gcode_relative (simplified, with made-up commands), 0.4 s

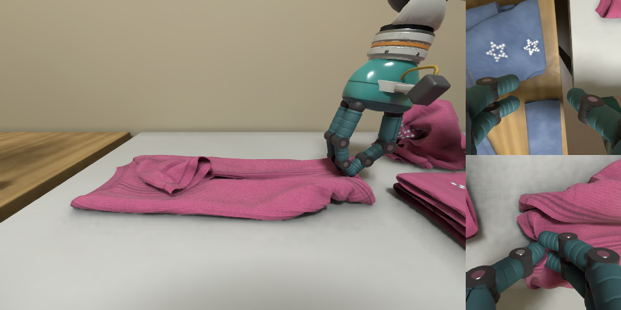R 465 -183 40, -1 14 -99, 2 99 14, 0, tips 0 -7 145, 12 3 146, -12 6 147. L 342 366 246, 1 0 -100, -19 -98 0, 45, tips 0 32 145, 12 -31 147, -12 -31 146. Base. Head 0 23. Camera 192 0 171, 92 0 -39, 0 -100 0

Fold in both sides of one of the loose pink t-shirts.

T1 G91 G1 X0.0 Y-2.6 Z-0.2 A0.0 B0.0 C0.0 S11.6
T1 M100 (thumb) 0.0 -45.0 18.9
T1 M100 (index) 0.0 41.9 13.9
T1 M100 (middle) 0.0 43.1 14.5
T2 G91 G1 X0.0 Y0.0 Z0.0 A0.0 B0.0 C0.0 S45.2
